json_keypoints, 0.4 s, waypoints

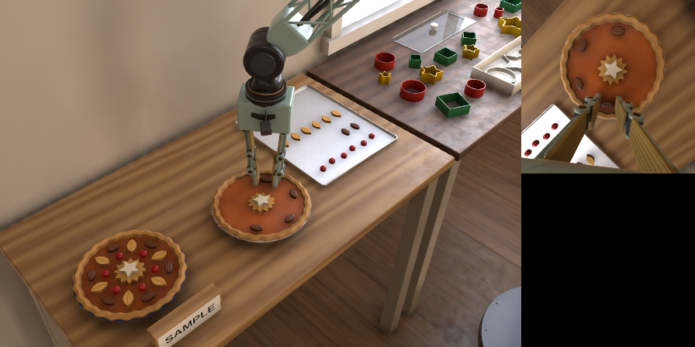R 596 -694 60, 0 0 -100, 64 -77 0, 35. Camera 1292 67 998, -49 -55 -67, -74 67 -1
{"arm": {"points": [596.0, -693.8, 179.8, 578.7, -672.9, 59.7, 613.5, -715.0, 59.8]}}

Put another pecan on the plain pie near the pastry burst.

{"arm": {"points": [574.4, -694.7, 211.7, 558.0, -673.2, 91.6, 591.0, -716.8, 91.8]}}
